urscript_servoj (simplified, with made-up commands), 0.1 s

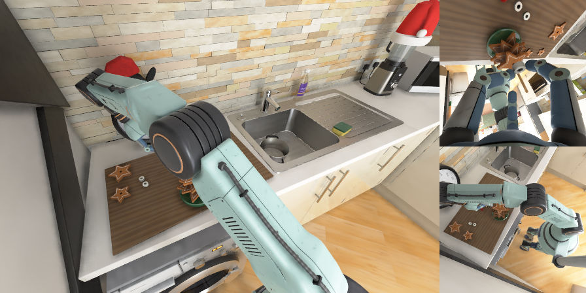R joints -21 42 50 -22 107 125, 521 114 1118, -27 -44 -85, -19 -85 50, 41, tips 0 -3 144, 28 16 148, -44 25 146. Torso joints 282. Base. Camera 45 170 1539, 64 -36 -68, -49 -87 0
servoj([-0.3696, 0.7288, 0.8703, -0.3801, 1.8597, 2.1858])
rq_move(181)
set_thumb([0.000, -0.003, 0.144])
set_index([0.028, 0.016, 0.148])
set_middle([-0.044, 0.025, 0.146])
set_torso([0.282])
set_base([0.000, 0.000, 0.0000])

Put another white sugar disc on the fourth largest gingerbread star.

servoj([-0.3309, 0.6184, 1.0002, -0.3240, 1.8821, 2.3130])
rq_move(184)
set_index([0.026, 0.015, 0.147])
set_base([0.000, 0.000, -0.0001])
